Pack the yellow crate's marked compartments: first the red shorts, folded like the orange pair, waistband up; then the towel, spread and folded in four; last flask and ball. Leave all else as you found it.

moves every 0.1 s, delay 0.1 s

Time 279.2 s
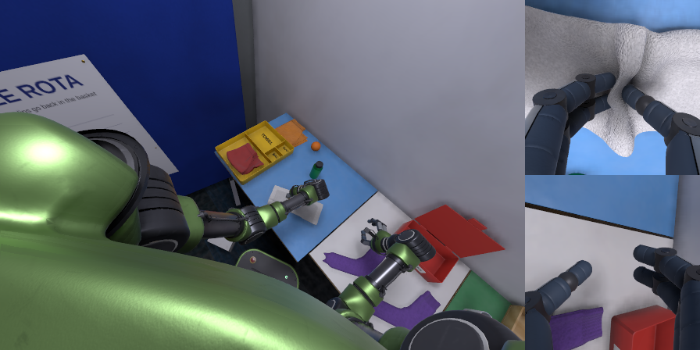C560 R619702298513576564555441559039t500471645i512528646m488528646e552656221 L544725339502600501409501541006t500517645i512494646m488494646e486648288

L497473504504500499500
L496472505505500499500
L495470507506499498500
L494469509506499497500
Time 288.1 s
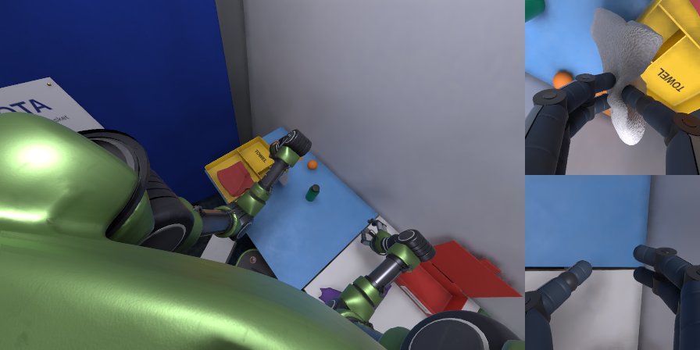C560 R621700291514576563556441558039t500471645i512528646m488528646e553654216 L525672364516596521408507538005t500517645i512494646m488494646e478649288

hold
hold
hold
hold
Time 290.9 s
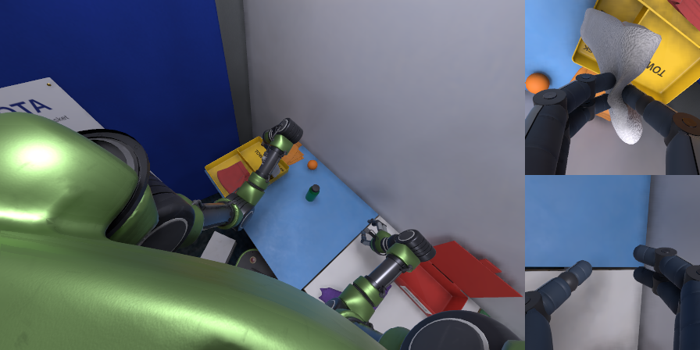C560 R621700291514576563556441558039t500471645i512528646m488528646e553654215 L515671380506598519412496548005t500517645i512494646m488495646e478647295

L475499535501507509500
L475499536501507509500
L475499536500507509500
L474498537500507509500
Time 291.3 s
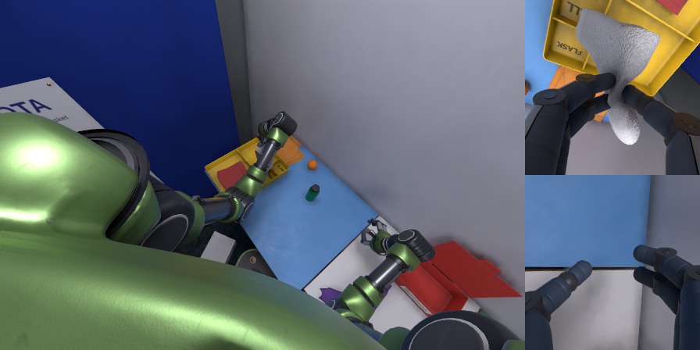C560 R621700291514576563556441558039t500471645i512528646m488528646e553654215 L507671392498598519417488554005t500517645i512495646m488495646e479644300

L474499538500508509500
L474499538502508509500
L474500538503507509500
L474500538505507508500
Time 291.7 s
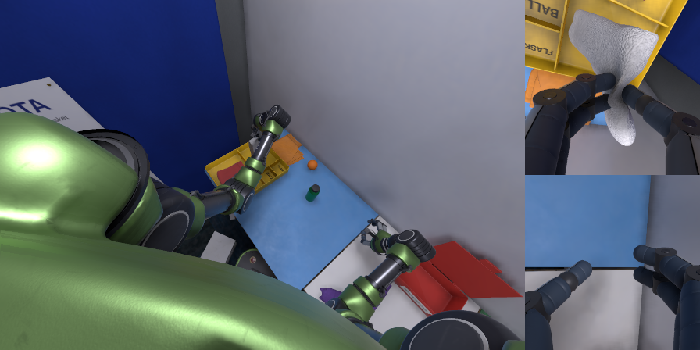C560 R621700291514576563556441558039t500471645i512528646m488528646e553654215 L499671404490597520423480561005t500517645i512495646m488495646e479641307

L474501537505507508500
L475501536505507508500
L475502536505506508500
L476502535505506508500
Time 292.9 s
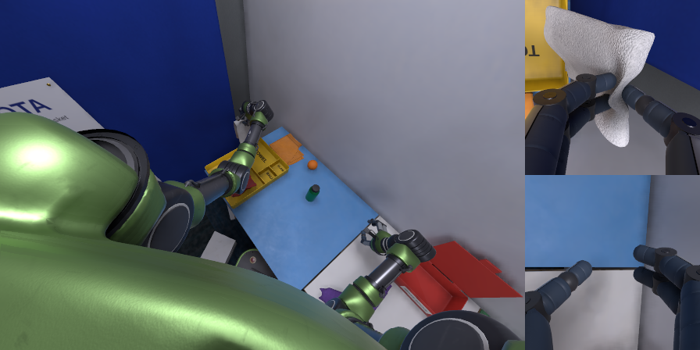C560 R621700291514576563556441558039t500471645i512528646m488528646e553654215 L479674436473589536444454569004t500516645i512495645m488495645e476633321

L488502517503503504500
L492500511
hold
L498499501
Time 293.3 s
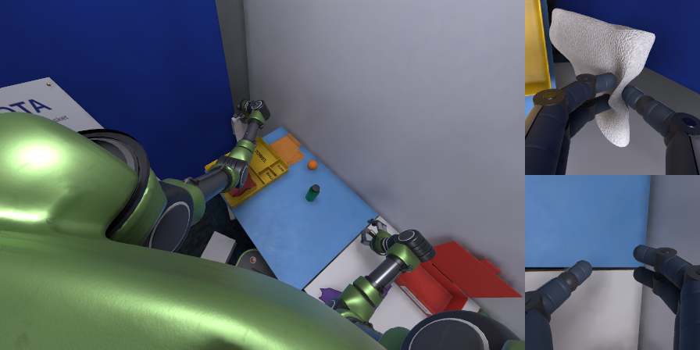C560 R621700291514576563556441558039t500471645i512528646m488528646e553654215 L475675442471587540448451569004t500516645i512495645m488495645e475630325

hold
hold
L499499499500501500500
hold
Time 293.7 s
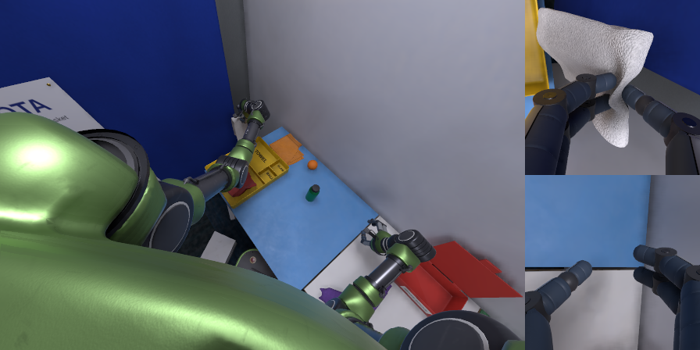C560 R621700291514576563556441558039t500471645i512528646m488528646e553654215 L475675442470587540448450569004t500516645i512495645m488495645e475630325

hold
hold
hold
hold
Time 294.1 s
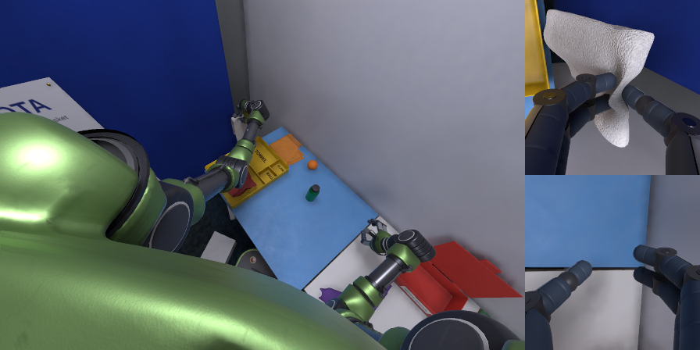C560 R621700291514576563556441558039t500471645i512528646m488528646e553654215 L475675442471587540449450570004t500516645i512495645m488495645e475630325

L500498498
hold
hold
L500499498
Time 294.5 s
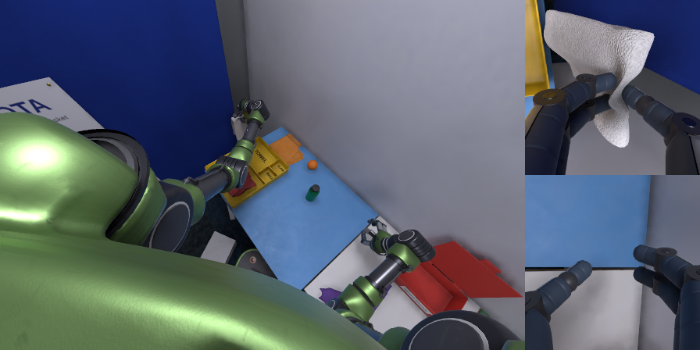C560 R621700291514576563556441558039t500471645i512528646m488528646e553654215 L475675442471587540449450570004t500516645i512495645m488495645e475630325

hold
hold
hold
hold
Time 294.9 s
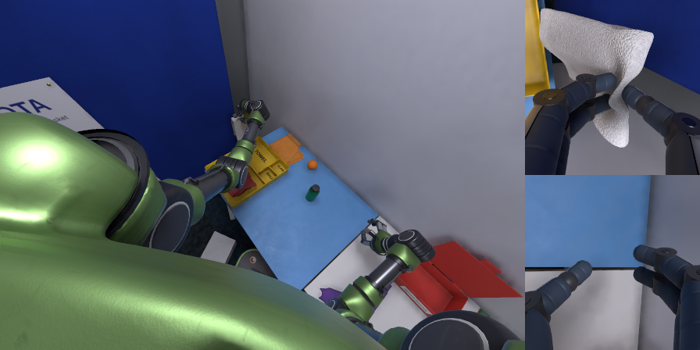C560 R621700291514576563556441558039t500471645i512528646m488528646e553654215 L475675442471587540449450570004t500516645i512495645m488495645e475630325

hold
hold
hold
hold
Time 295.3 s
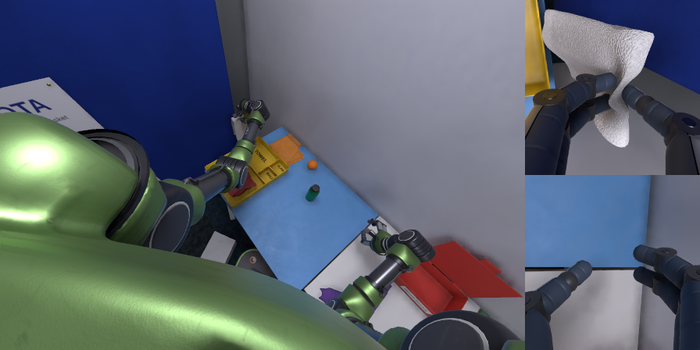C560 R621700291514576563556441558039t500471645i512528646m488528646e553654215 L475675442471587540449450570004t500516645i512495645m488495645e475630325

hold
hold
hold
hold
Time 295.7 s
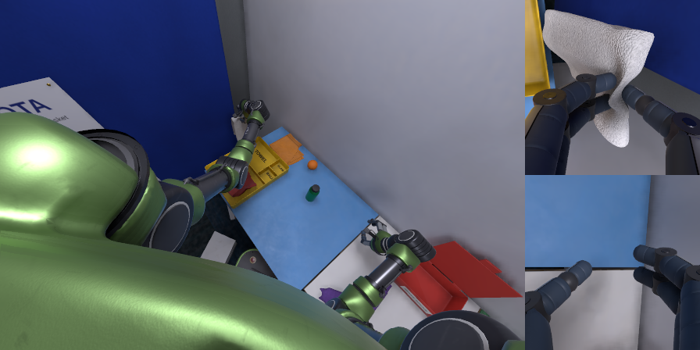C560 R621700291514576563556441558039t500471645i512528646m488528646e553654215 L475675442471587540449450570004t500516645i512495645m488495645e475630325

L498501501501500501500
L496504504
L494507506502500501500
L494509507502500501500
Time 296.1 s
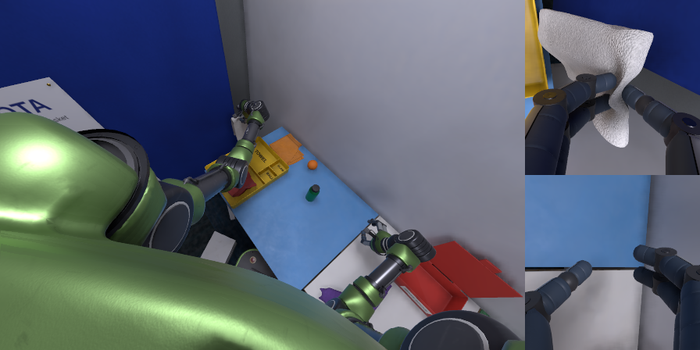C560 R621700291514576563556441558039t500471645i512528646m488528646e553654215 L474676443470586541449450570004t500516645i512495645m488495645e475630325

L494510505503500502500
L496511504503500502500
L498512501504500503500
L500513498504500503500
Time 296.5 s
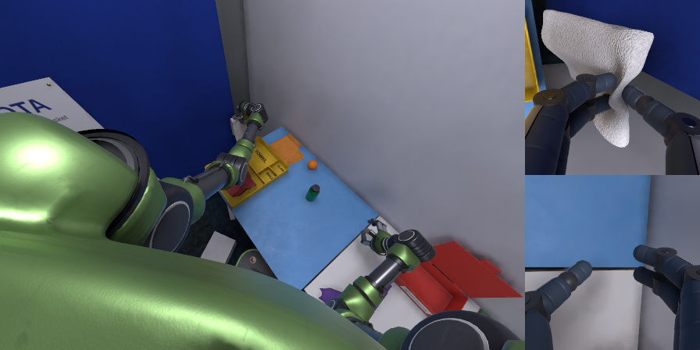C560 R621700291514576563556441558039t500471645i512528646m488528646e553654215 L473679445468585543450447568004t500517645i512495645m488495645e475628327

L503514494505500504500
L505515491506500504500
L508515487506500504500
L510515485506500505500
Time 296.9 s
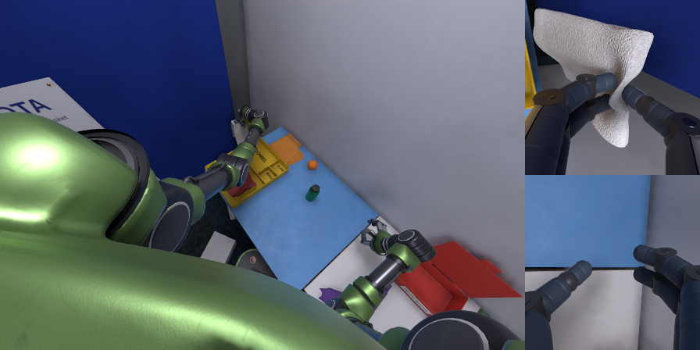C560 R621700291514576563556441558039t500471645i512528646m488528646e553654215 L473684444465581547452441565004t500517645i512495645m488495645e476629326

L511514484505500504500
L511514484505500504500
L511514484
L512514484503500502500
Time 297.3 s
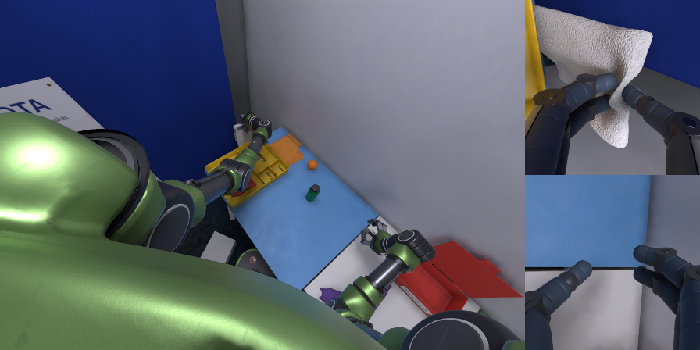C560 R621700291514576563556441558039t500471645i512528646m488528646e553654215 L477689440462577552454436562004t500517645i512495645m488495645e477631322

L512513483502500502500
L513513481502500502500
L513512481502500502500
L513513481503500501500
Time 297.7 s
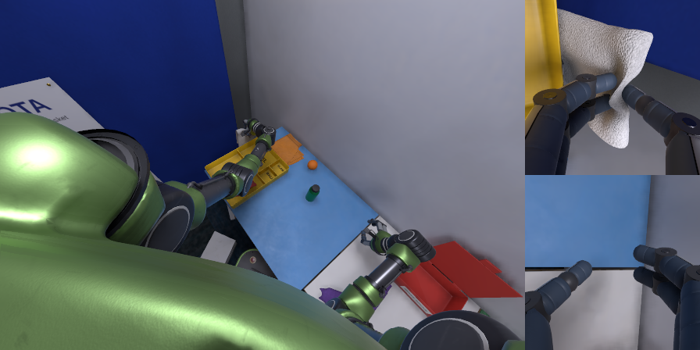C560 R621700291514576563556441558039t500471645i512528646m488528646e553654215 L481693434460575553456433560004t500517645i512495645m488495645e479633319

L513513480
L513514480502500501500
L513513480
L513513481499500500500
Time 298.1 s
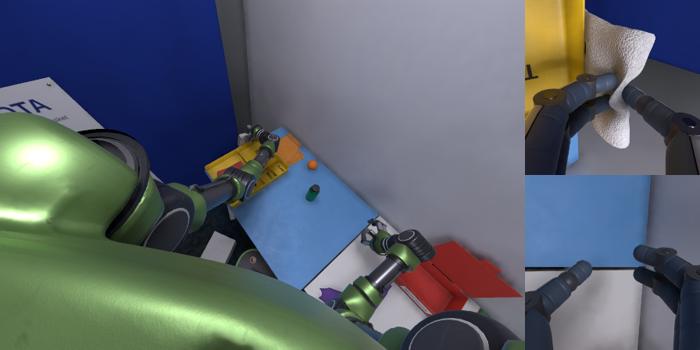C560 R621700291514576563556441558039t500471645i512528646m488528646e553654215 L485697429459573555456432558004t500517645i512495645m488495645e480636316

L513513481498500499500
L513513481497500498500
L513513481497500498500
L513513481497500497500
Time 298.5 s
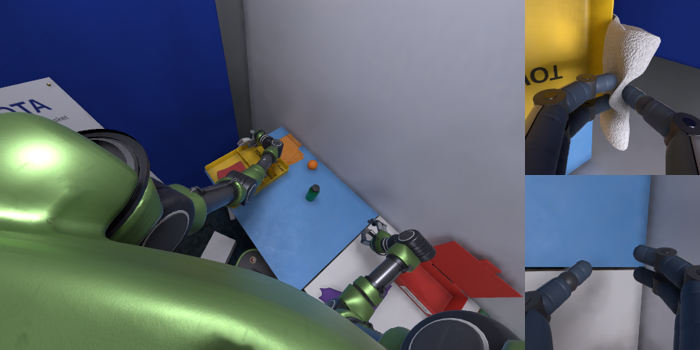C560 R621700291514576563556441558039t500471645i512528646m488528646e553654215 L489702423460574554456433560004t500517645i512495645m488495645e482637313

L513513481497500497500
L513513481497500498500
L513513482497500498500
L513512482497500498500
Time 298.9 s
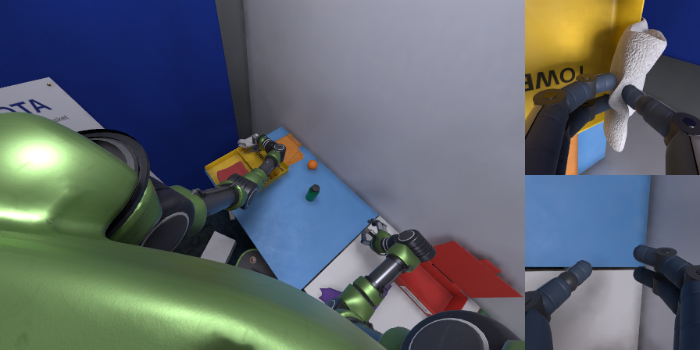C560 R621700291514576563556441558039t500471645i512528646m488528646e553654215 L493706417462577551454436562004t500516645i512495645m488495645e482638310

L512512482495500496500
L511511483494500495500
L508508487
hold
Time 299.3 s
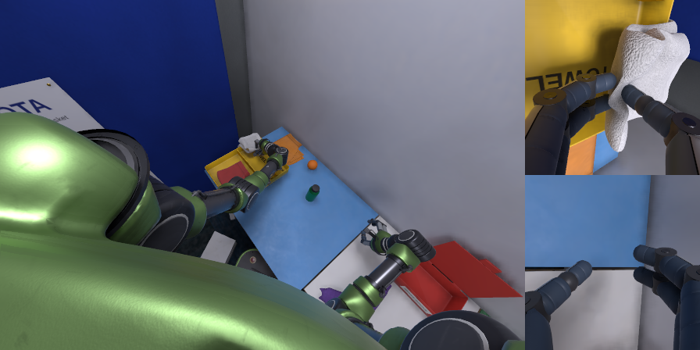C560 R621700291514576563556441558039t500471645i512528646m488528646e553654215 L497710412465581547452441565004t500516645i512495645m488495645e483639308

hold
hold
hold
hold
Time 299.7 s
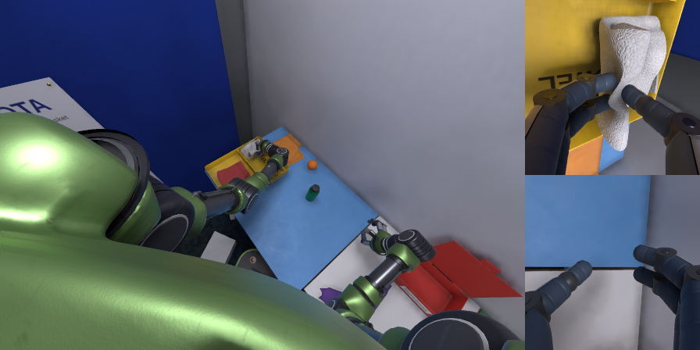C560 R621700291514576563556441558039t500471645i512528646m488528646e553654215 L498712411466582546451443566004t500516645i512495645m488495645e483640307

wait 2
L501500497499500499500
L504502495498500499500
L506504493497500498500
L508505491496500497500
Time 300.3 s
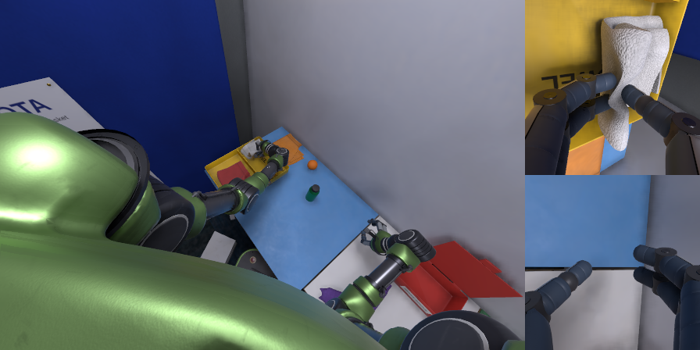C560 R621700291514576563556441558039t500471645i512528646m488528646e553654215 L499712410467583545451444567004t500516645i512495645m488495645e483640307

L509506490496500496500
L510507489495500496500
L510507489495500496500
L510508489494500496500
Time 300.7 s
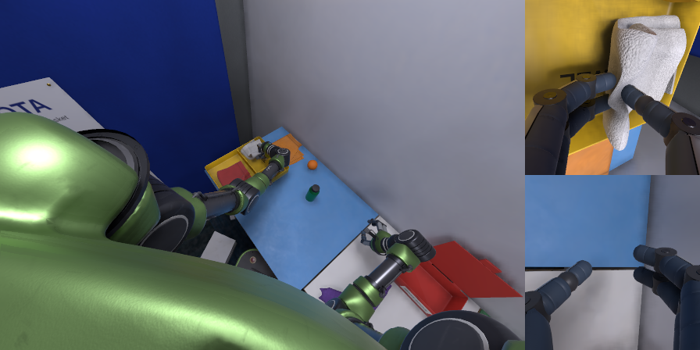C560 R621700291514576563556441558039t500471645i512528646m488528646e553654215 L502714407470586541449449569004t500516645i512495646m488495646e484640306

L510507489494500495500
L510507489493500494500
L509507490492500494500
L508507490492500494500
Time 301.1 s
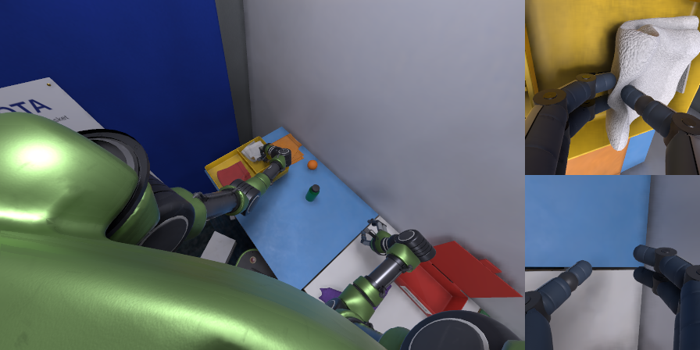C560 R621700291514576563556441558039t500471645i512528646m488528646e553654215 L505717404474590535446457572004t500516644i512494646m488495646e484640306

L507506491492500494500
L506505492493500494500
L505504493493500495500
L504503494495500495500
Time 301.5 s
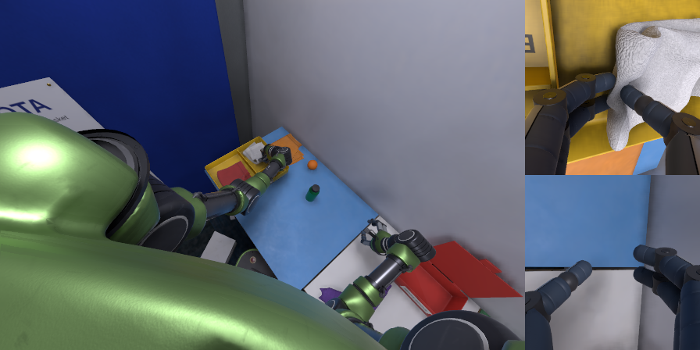C560 R621700291514576563556441558039t500471645i512528646m488528646e553654215 L508719401480594527444466576004t500515644i512494646m488494646e484640306

L503501496496500497500
hold
hold
hold
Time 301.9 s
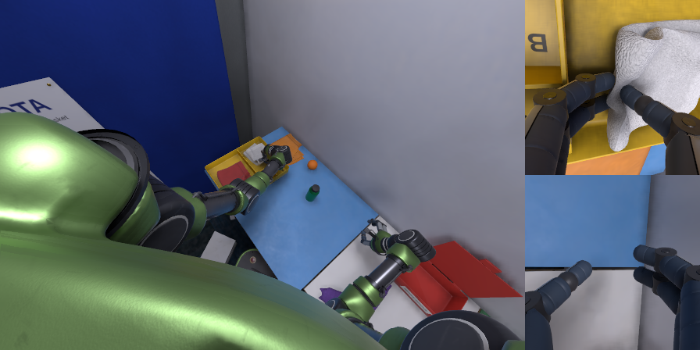C560 R621700291514576563556441558039t500471645i512528646m488528646e553654215 L509720400483596523443471577004t500515644i512494646m488494646e484640306

hold
L499498499499500499500t500490496i500507496m500508496
L499498499498500498500t500498499i500496499m500497499
L499497499496500497500t500508501i500485500m500485500
L499497498496500496500t500512502i500482501m500482501
L499497498495500496500t500512502i500483501m500482501
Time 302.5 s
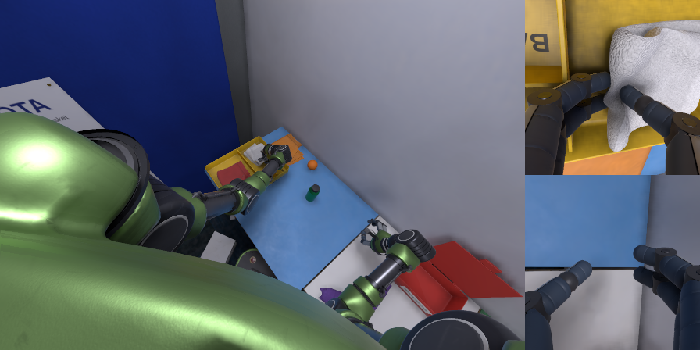C560 R621700291514576563556441558039t500471645i512528646m488528646e553654215 L509720400484596521442473577011t500517644i512489646m488489646e483640306

L499498497495500496500t500506501i500484501m500484501
L500498497495500496500t500502500i500486500m500487500
L500499497495500497500i500489500m500490500
L500499497495500497500m500493500
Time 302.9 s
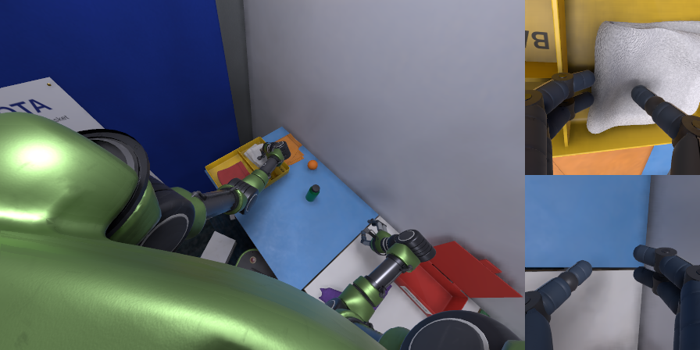C560 R621700291514576563556441558039t500471645i512528646m488528646e553654215 L509719400488598516441480579036t500527646i512474646m488474646e482640307

L500499497496500497500
L500499496496500496500i500495501
L500499496496500496500m500497501
Li500497502m500498501
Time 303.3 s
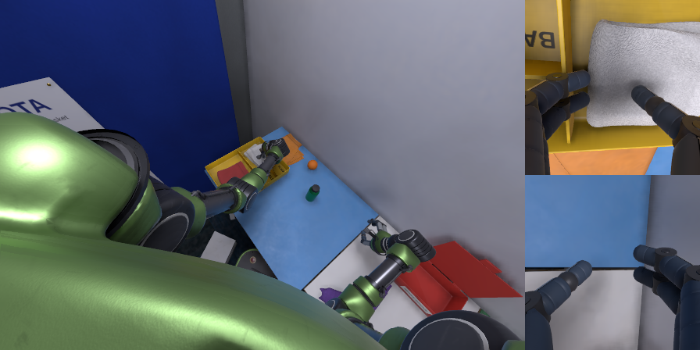C560 R621700291514576563556441558039t500471645i512528646m488528646e553654215 L509718399492599511441486579040t500527646i512471646m488470646e482640308

Li500498502m500499501
Li500499501m500500501
Li500499501m500500501
Lm500501501
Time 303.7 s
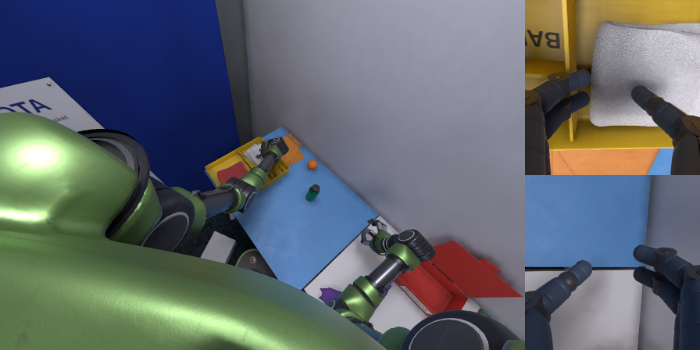C560 R621700291514576563556441558039t500471645i512528646m488528646e553654215 L509718399494599509441490580039t500527646i512472647m488471647e481640308

Li500499501
R499499500t500495500i500504500m500505500 L499500499i500499500m500501500
R498497503501502500500t500487500i500513500m500513500 L498495500i500499500m500501500
R496495507502503500500t500480500i500520500m500520500 L497488501i500499500m500501500
R494492511503505500500t500483500i500518500m500518500 L497482503i500501500m500502500
R493491514504506501500i500511500m500511500 L497480503500500500500
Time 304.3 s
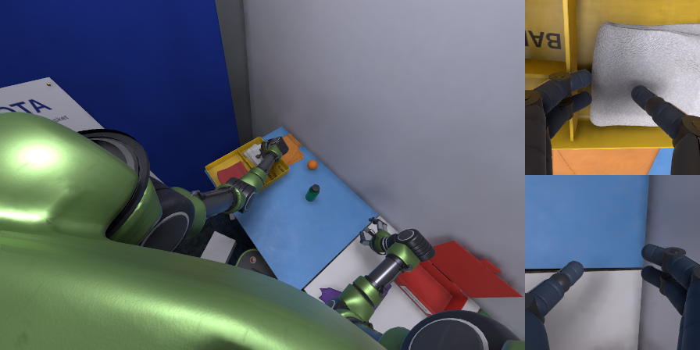C560 R620700292515576564556440557062t500459646i512539647m488539647e553654215 L509717399494599508441490580038t500527646i512472647m488473647e481640308

R492489515505508501500 L496481504500497499500i500502500
R491488517505508502500 L494483504500493497500
R490487518506509502500 L493486505501487496500
R488486519506509503500 L492487506501484495500
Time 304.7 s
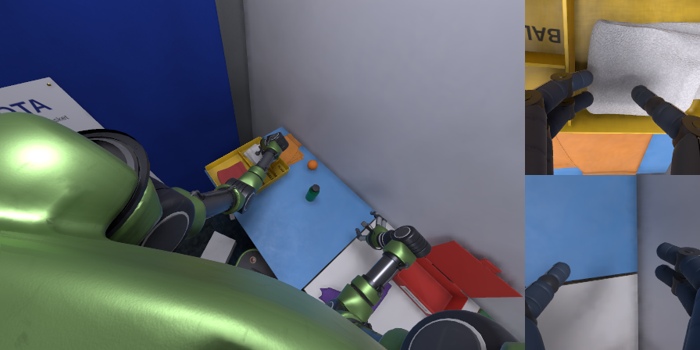C560 R619697297520573566561439550083t500449645i512550647m488550647e552654214 L508711400495600508439490578036t500527646i512474647m488474647e480641308

R486484519506510503500 L492488507502481494500
R485483519507510504500 L492488507502481494500
R483483519507511505500 L492488507502480494500
R482482519507511507500 L492488507502480494500
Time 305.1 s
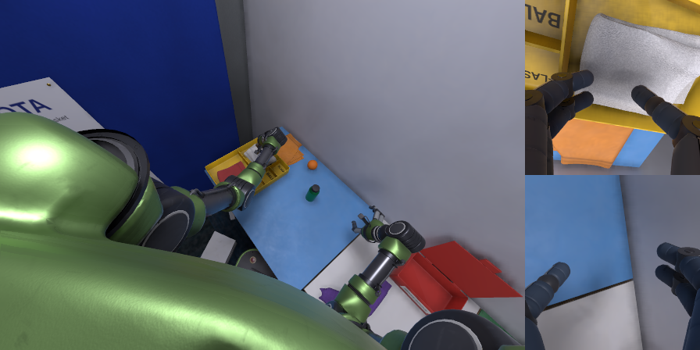C560 R615692303524569568568438539083t500449645i512550647m488550647e551654213 L506708402499600509425493565036t500527646i512474647m488474647e480639310

R480482519507511508500 L491488507502480495500
R478481518507511509500 L491488507502480495500
R476482517507511509500 L490487507502480495500
R474481516507511510500 L489487507502480496500
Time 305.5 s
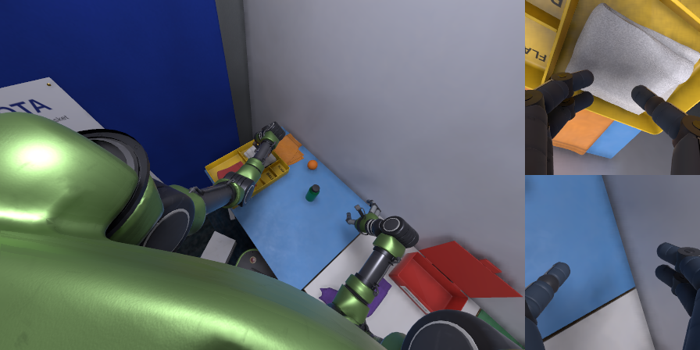C560 R609687309528566569576441526083t500449645i512550647m488550647e551654212 L503704405503599512412497548036t500527646i512474647m488474647e480638313

R473482515506511511500 L489487507503480496500
R472481514506510512500 L489487507503480496500
R471482513506509513500 L489487507503480496500
R470482511505509514500 L488486507503479497500
